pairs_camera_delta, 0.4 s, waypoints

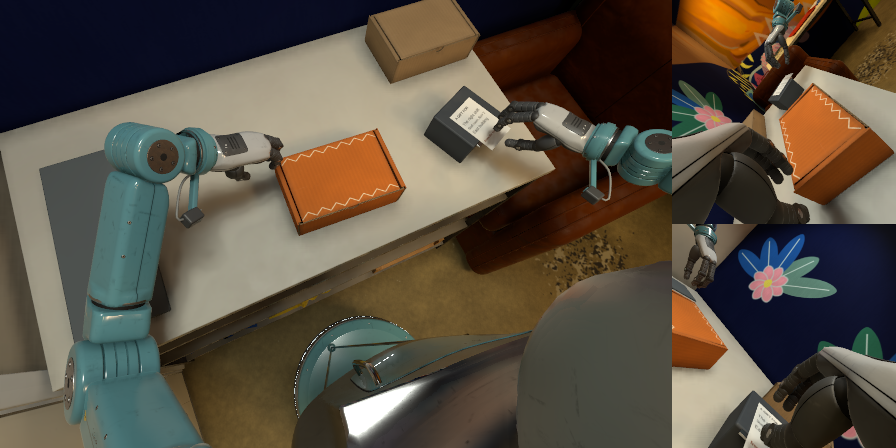R 334 -176 686, -46 -5 88, -62 -70 -36, 26, tips 15 26 124, 21 67 125, 4 67 125. L -140 -99 631, -3 13 99, -87 49 -9, 36, tips 15 -22 125, 21 -72 125, 4 -72 125. Base. Camera 1454, 8 -32 -95

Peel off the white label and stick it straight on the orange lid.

R: position x=+56 y=-5 z=+5 rotation rx=+2.7 ry=-1.9 rz=+3.3 thumb thumb_x=+0 thumb_y=+0 thumb_z=+0 index index_x=+0 index_y=+0 index_z=+0 middle middle_x=+0 middle_y=+0 middle_z=+0 | L: position x=+0 y=+0 z=+0 grip=-1 thumb thumb_x=+0 thumb_y=+0 thumb_z=+0 index index_x=+0 index_y=+0 index_z=+0 middle middle_x=+0 middle_y=+0 middle_z=+0 | base forward=+0 left=+0 turn_left=+0.0
